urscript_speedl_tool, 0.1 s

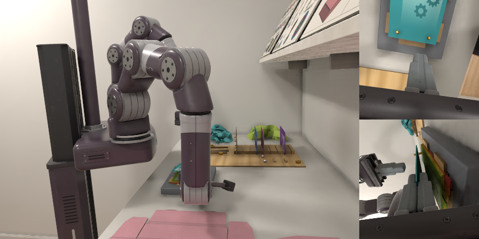R 31 296 833, 5 14 99, -3 99 -14, 6. L 19 257 984, -5 97 -25, -98 0 20, 0. Base. Camera 356, -1 16 99, 100 6 0

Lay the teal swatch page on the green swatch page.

speedl(in_tool([-0.003, 0.002, 0.006, -0.05, 0.01, 0.00]), a=5) # right
rq_move(255) # right
speedl(in_tool([0.000, 0.000, 0.000, 0.00, 0.00, 0.00]), a=5) # left
rq_move(255) # left
set_base([0.000, 0.000, 0.00])
